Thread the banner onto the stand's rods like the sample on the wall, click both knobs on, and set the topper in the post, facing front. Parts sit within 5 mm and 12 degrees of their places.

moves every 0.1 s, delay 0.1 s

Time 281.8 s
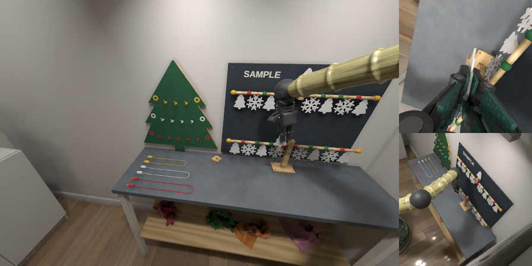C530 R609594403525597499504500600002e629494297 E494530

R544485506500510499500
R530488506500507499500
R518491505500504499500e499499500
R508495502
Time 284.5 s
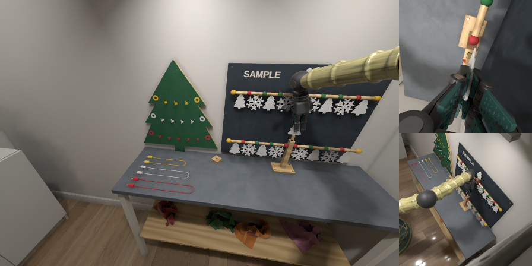C530 R628592421526597495518500598002e626502309 E494530

R499504500
R499504499
R500504499
R500504500
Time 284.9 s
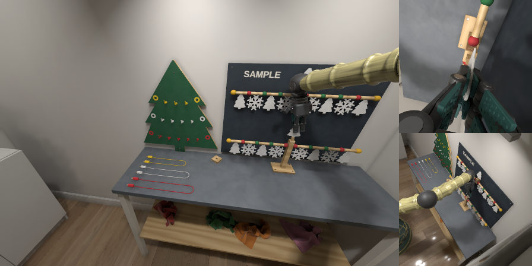C530 R628594421526597495518500598002e627503310 E494530

R499504500
R499504500e497499502
R499503500
hold
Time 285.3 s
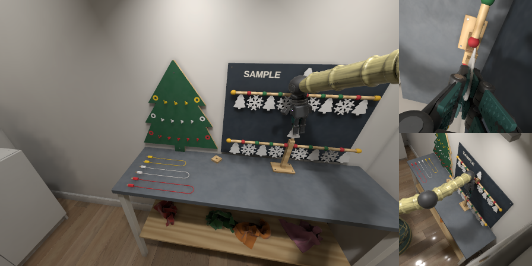C530 R628596421526597495518500598002e626503311 E494530

hold
R500500500
hold
hold
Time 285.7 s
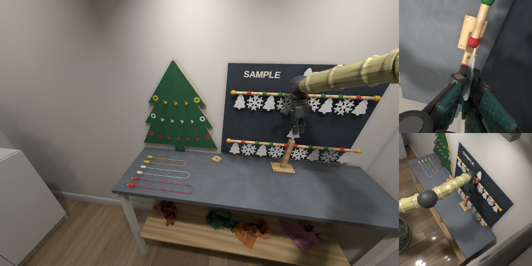C530 R628596421526597495518500598002e626503310 E494530

hold
R499500500500500500524
hold
hold
hold
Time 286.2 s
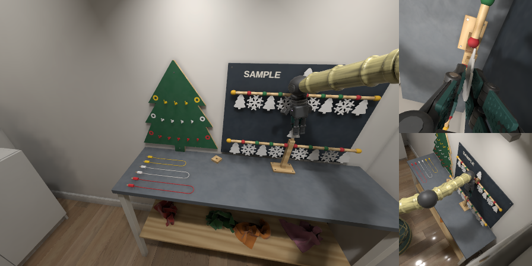C530 R628596421525597495518500598031e626503310 E494530

hold
hold
hold
R498496500
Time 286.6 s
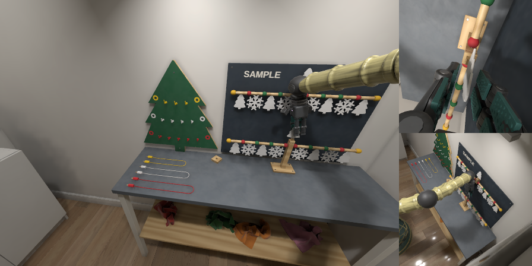C530 R628596421525597495518500598030e626503311 E494530

R496491500
R493481499
R490472498500500500530
R485467492
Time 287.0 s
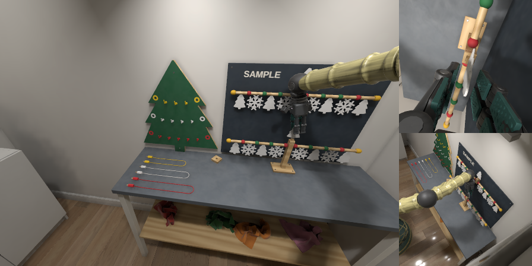C530 R626590421525597495518500598030e625500309 E494530

R479467484
R473469474e494476477
R468473466
R468477465
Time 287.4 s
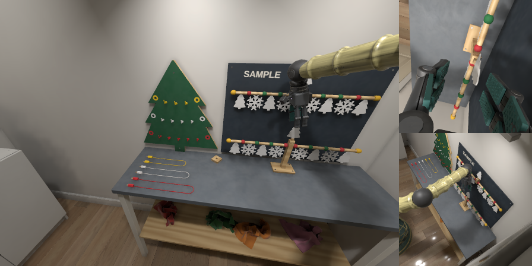C530 R616577413526597496518500598060e623491299 E494530

R473481468
R481487477
R488492486
R493497493
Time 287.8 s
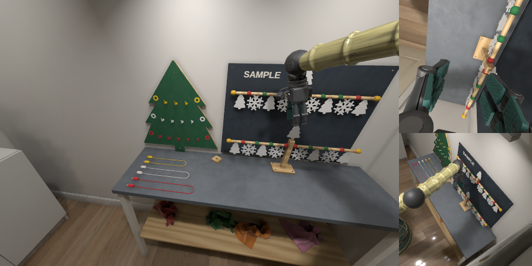C530 R606569401526597496518499598060e622485291 E494530

hold
hold
hold
hold
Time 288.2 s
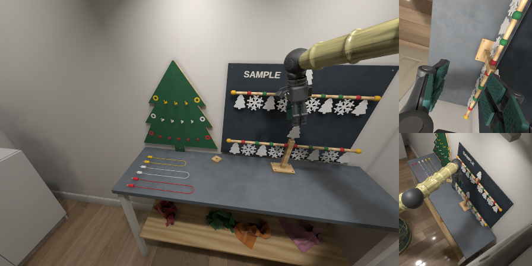C530 R605569400525597495518500598060e622485290 E494530

hold
hold
hold
hold
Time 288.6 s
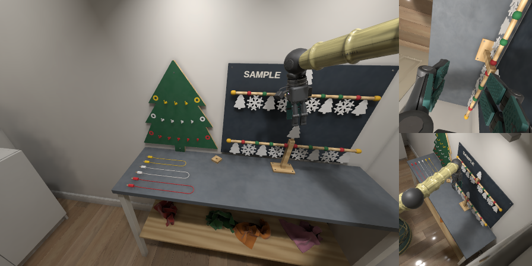C530 R605569400525597495518500598060e622485291 E494530

hold
hold
hold
hold
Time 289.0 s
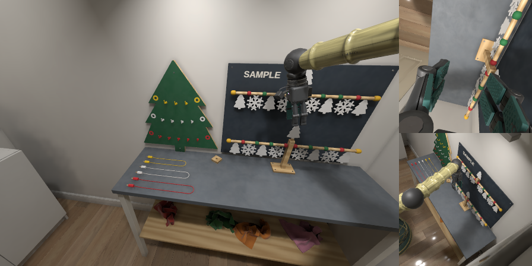C530 R605569400525597495518500598060e622485291 E494530

done
